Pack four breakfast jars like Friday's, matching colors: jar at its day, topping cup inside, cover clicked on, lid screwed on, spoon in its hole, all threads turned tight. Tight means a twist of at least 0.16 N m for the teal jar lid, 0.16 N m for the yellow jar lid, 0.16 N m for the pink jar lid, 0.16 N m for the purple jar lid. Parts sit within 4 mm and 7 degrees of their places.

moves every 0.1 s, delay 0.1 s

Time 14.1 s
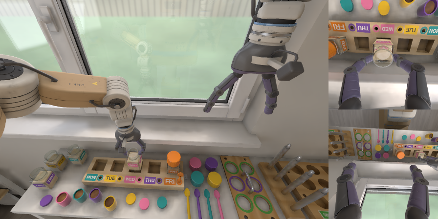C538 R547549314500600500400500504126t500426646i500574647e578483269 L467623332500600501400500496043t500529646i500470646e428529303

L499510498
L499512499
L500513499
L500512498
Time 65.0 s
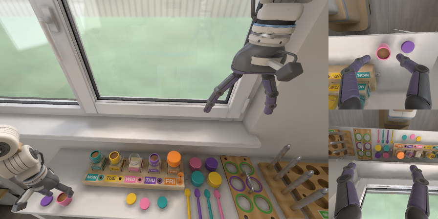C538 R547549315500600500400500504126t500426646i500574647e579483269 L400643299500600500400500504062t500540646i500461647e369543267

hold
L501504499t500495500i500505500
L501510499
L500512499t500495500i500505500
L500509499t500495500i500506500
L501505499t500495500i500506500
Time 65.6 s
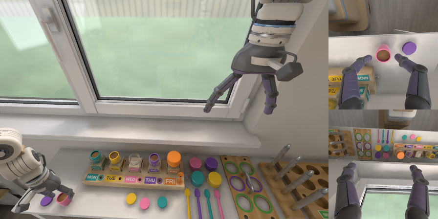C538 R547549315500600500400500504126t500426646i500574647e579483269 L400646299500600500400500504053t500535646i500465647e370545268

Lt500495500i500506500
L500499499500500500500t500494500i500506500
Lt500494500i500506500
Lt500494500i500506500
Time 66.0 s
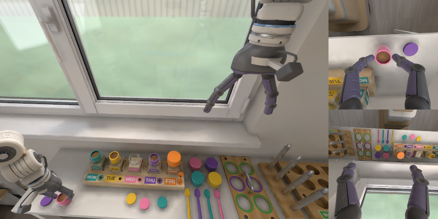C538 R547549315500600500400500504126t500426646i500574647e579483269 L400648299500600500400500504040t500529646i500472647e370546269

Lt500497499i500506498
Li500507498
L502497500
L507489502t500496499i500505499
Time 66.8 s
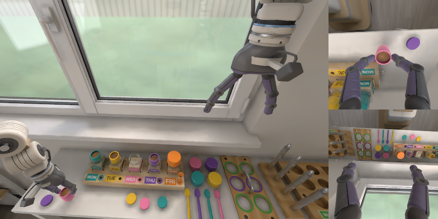C538 R547549315500600500400500504126t500426646i500574647e579483269 L407639303500600501400500504037t500527646i500474647e372543271

L543464520
L545466520e533475532
L546467520e537470530
L547469521e541473528
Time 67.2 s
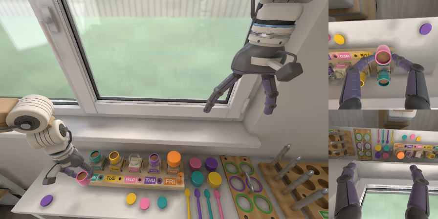C538 R547549315500600500400500504126t500426646i500574647e579483269 L425626311500600500400500504037t500527646i500474647e382535284

L548472521e544473524
L549473522e546476521
L548475522e547483518
L550479522e549489516
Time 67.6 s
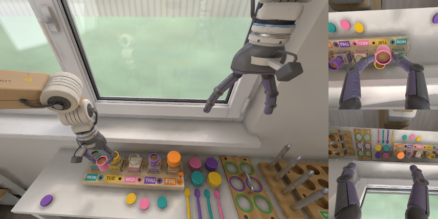C538 R547549314500600500400500504126t500426646i500574647e578483269 L444614321500600500400499504037t500527646i500474647e400524294

L549486522
L545500521
L538514517
L525519510
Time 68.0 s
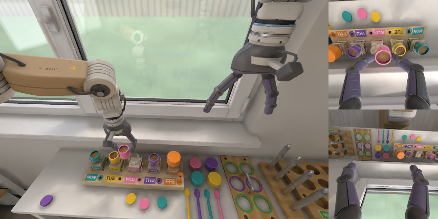C538 R546549314500600500400500504126t500426646i500574647e578483269 L462611330499600499400499504037t500527646i500474647e420521300

L513516505
L503509501
hold
hold
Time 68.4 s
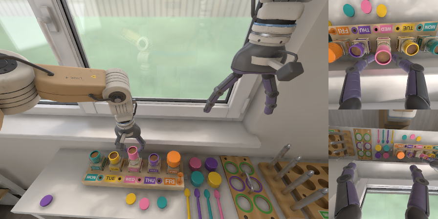C538 R547549314500600500400500504126t500426646i500574647e578483269 L468617333500600500400500504037t500527646i500474647e428526302

hold
hold
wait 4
L499499498
hold
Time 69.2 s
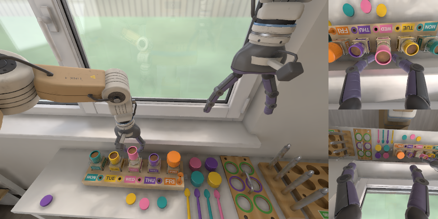C538 R547549314500600500400500504126t500426646i500574647e578483269 L468617333500600500400500504037t500527646i500474647e428527302

L499499498
hold
hold
L500504498t500495498i500507498
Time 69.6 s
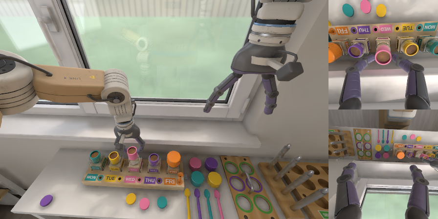C538 R547549314500600500400500504126t500426646i500574647e578483269 L467618332500600500400500504037t500527646i500474647e428527302

L500510498t500491497i500512496
L500517499t500488497i500517495
L500519499t500489497
L500519499t500489497i500517495
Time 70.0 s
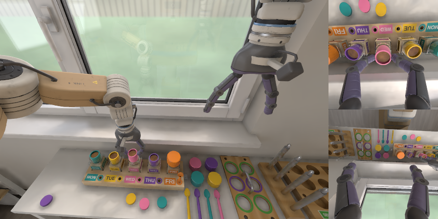C538 R547549314500600500400500504126t500426646i500574647e578483269 L467623332500600500400500504035t500526646i500474647e428529303

L500515499
L500508499
hold
L500499498
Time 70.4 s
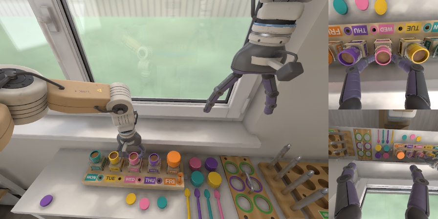C538 R547549314500600500400500504126t500426646i500574647e578483269 L467628332500600500400500504035t500526646i500474647e429534303

hold
Lt500492498i500513497
Lt500497499i500504499
L500496498t500501500i500499500
L502487496t500503500i500497500
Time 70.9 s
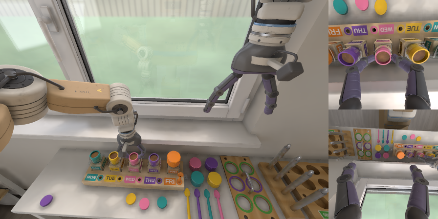C538 R547549314500600500400500504126t500426646i500574647e578483269 L467628332500600500400500504036t500527646i500474647e429534303

L506479491t500505500i500496500
L516477481500501500500t500510500i500491500
L525483471500503500500t500507500i500493500
L531502466500507500500e520500500
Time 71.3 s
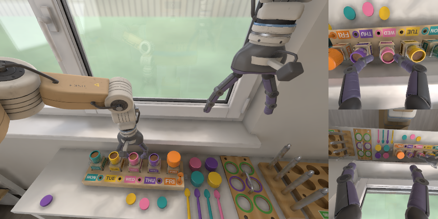C538 R547549314500600500400500504126t500426646i500574647e578483269 L472621327500600500400500505051t500534646i500467647e429530303

L531523466499510500500
L529535467499510500500
L528536468500508499500
L527535468500505499500
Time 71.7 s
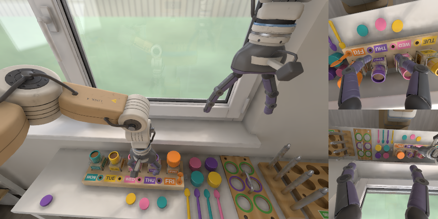C538 R546549314500600500400500504126t500426646i500574647e578483269 L484631314500600500402500518055t500536646i500465647e437534303

L527534468500503500500
L526532469
L524528472
L517522480
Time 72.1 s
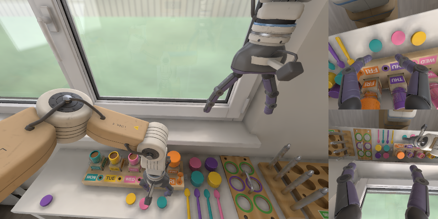C538 R546549314500600500400500504126t500426646i500574647e578483269 L495645302499600500402499521055t500536646i500464647e449545302

L509516489
L503508495
hold
L499499499
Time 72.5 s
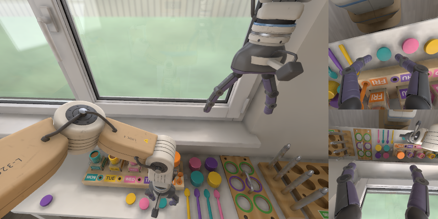C538 R546549315500600500400500504126t500426646i500574647e578483269 L499651298499600500402500521055t500536646i500464647e455552300

hold
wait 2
L498504500500503499500t500495500i500505500
L498510500500506499500
L498512500500506500500t500495500i500505500
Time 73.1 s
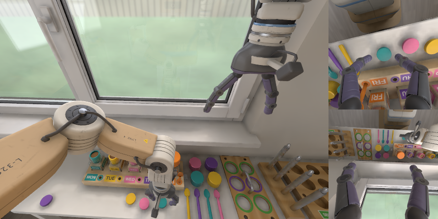C538 R546549315500600500400500504126t500426646i500574647e578483269 L499652298500600500403500523053t500535646i500465647e455552300

L498509500501505500500t500495500i500505500
L498505500501503500500t500495500i500506500
L499501499t500495500i500506500
Lt500495500i500506500
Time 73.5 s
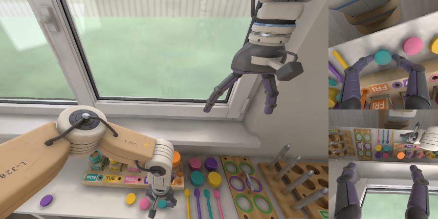C538 R546549314500600500400500504126t500426646i500574647e578483269 L498656299500600500404500530040t500528646i500472647e455555299

Lt500499500i500503499
Lt500497499i500506498
L499497500
L495489501t500495499i500506499e492498503
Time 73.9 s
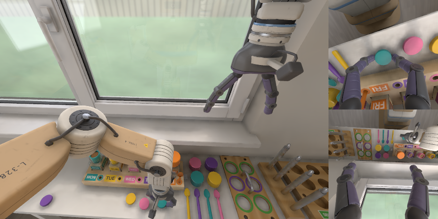C538 R546549315500600500400500504126t500426646i500574647e578483269 L499656299500600500405500530037t500527646i500474647e455555299

L488480504
L475472510
L465467516
L459464519
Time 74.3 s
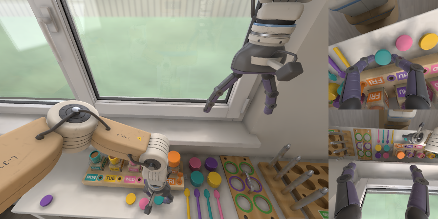C538 R546549315500600500400500504126t500426646i500574647e578483269 L494650301500600501405500530036t500526646i500474647e449551302

L458464519e458470506
L457466520499498500500e458467502
L457468520499496500500
L455470521500495501500
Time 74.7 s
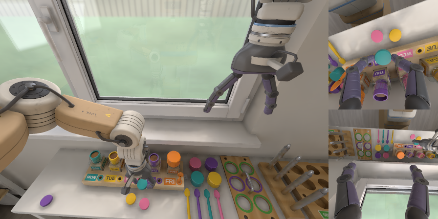C538 R547549314500600500400500504126t500426646i500574647e578483269 L477636309501600501404501529036t500526646i500474647e431539304

L454471521500494501500
L453474522500493501500
L454475521499492500500
L454476521500491500500
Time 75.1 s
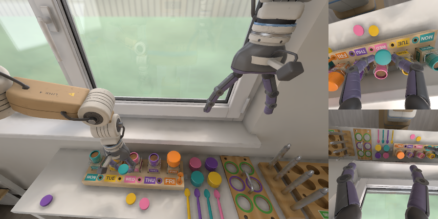C538 R547549314500600500400500504126t500426646i500574647e578483269 L458624318500600501402500521036t500526646i500474647e414530301

L454476522500491501500e474485487
L452480522500492501500e479487488
L454487522500493501500
L457501520
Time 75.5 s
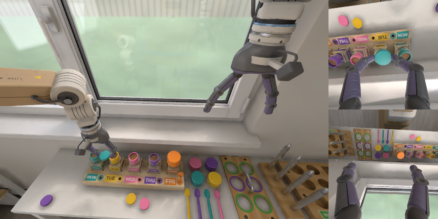C538 R547549314500600500400500504126t500426646i500574647e579483269 L439615327501600500400501509036t500526646i500474647e401524295

L464515517500498501500
L476519511
L489515504
L497508500
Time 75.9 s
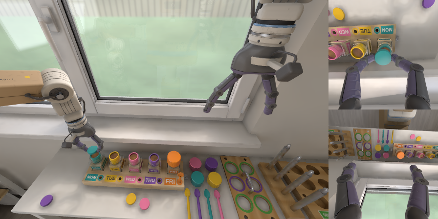C538 R547549314500600500400500504126t500426646i500574647e579483269 L424620334500600499400500504036t500526646i500474647e397527293

L500502499501500500500
hold
hold
hold
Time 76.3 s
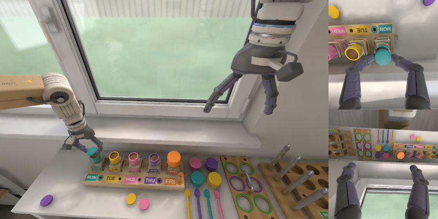C538 R547549314500600500400500504126t500426646i500574647e579483269 L423622335500600500400500504036t500526646i500474647e396529293

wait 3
L502498498
hold
L502498499
hold
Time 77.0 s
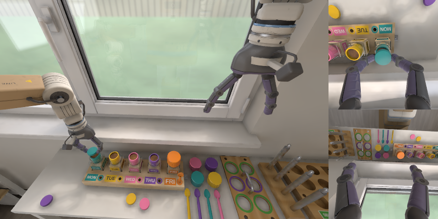C538 R547549314500600500400500504126t500426646i500574647e579483269 L423622335500600500400500504036t500526646i500474647e397529293

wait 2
L502503499t500489497i500518495
L502508500t500478492i500533487
L502510500t500468485i500545475
L501510499t500468485i500545475
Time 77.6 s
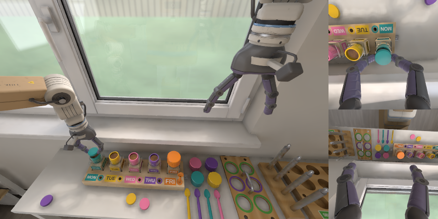C538 R547549314500600500400500504126t500426646i500574647e579483269 L424624335500600500400500504034t500526646i500475647e397530294

L501510499t500468485
L501509499i500545474
L501510499
L501512499
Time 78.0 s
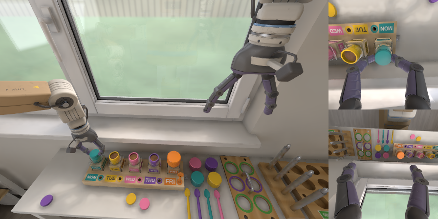C538 R547549314500600500400500504126t500426646i500574647e579483269 L424627335500600500400500504032t500525645i500476646e398532295

hold
L500509499
L500500499
L500490499
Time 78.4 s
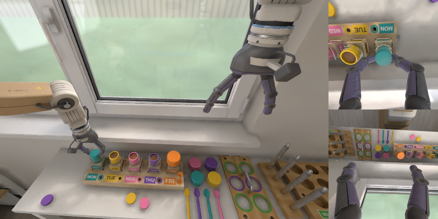C538 R547549315500600500400500504126t500426646i500574647e578484271 L424628336500600500400500504032t500525645i500476645e398533296

L500488499
L501490498
hold
hold
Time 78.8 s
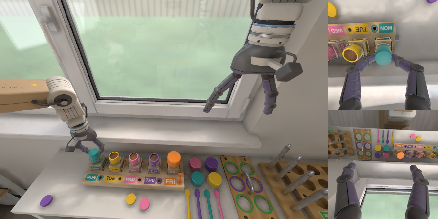C538 R547549314500600500400500504126t500426646i500574647e579483269 L424625335500600500400500504032t500525645i500476646e397531294

L501497499
hold
hold
hold
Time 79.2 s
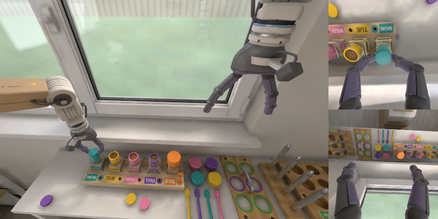C538 R547549314500600500400500504126t500426646i500574647e579483269 L424624335500600500400500504032t500525645i500476646e397531294

L501504499
L501509499
L501507499
hold
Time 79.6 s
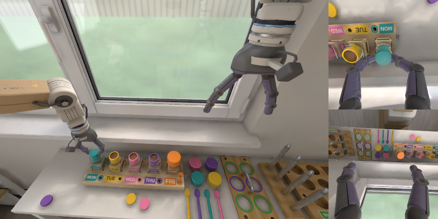C538 R547549314500600500400500504126t500426646i500574647e579483269 L424626335500600500400500504032t500525645i500476646e398532295

L501499498
hold
hold
hold
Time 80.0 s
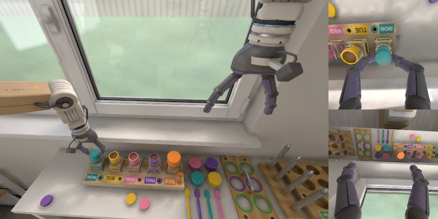C538 R547549315500600500400500504126t500426646i500574647e579483269 L424627335500600500400500504032t500525645i500476646e397532295

Lt500475491i500535484
L501497499t500491498i500513497
L498489497t500501500i500499500
L493481493t500503500i500497500
L481478483t500505500i500496500
L470481473t500510500i500490500
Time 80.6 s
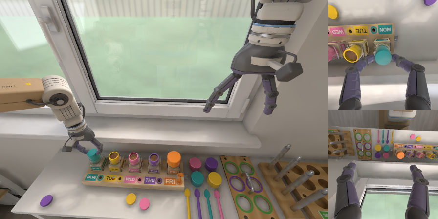C538 R547549314500600500400500504126t500426646i500574647e579483269 L422623333500600500400500505038t500528645i500473646e395530293

L464497468t500507500
L462513467i500494500
L463525469
L465528470
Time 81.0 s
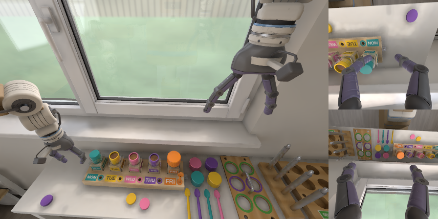C538 R547549315500600500400500504126t500426646i500574647e579483269 L407624321501600500400501505054t500536646i500465646e382530282

L467529470
L468529471
L468530472e482524474
L469529474
